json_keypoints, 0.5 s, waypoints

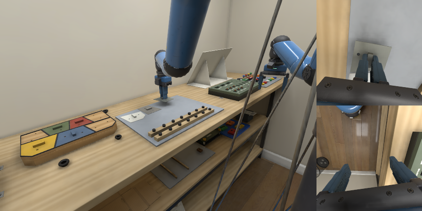R 456 -353 88, 0 0 -100, 74 67 0, 94. L 611 208 57, 0 0 -100, -87 -50 0, 12. Base. Camera -266 372 364, 92 -13 -38, -17 -98 -6
{"right": {"points": [456.6, -353.2, 208.3, 414.2, -391.1, 88.2, 498.7, -314.6, 88.3]}, "left": {"points": [611.3, 207.8, 177.1, 597.3, 199.8, 57.1, 625.2, 215.8, 57.1]}, "base": [0.0, 0.0, 0.000]}

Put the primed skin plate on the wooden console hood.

{"right": {"points": [456.4, -353.2, 208.5, 414.0, -391.1, 88.4, 498.5, -314.6, 88.6]}, "left": {"points": [611.0, 207.8, 192.6, 602.0, 202.7, 72.6, 619.5, 212.6, 72.5]}}
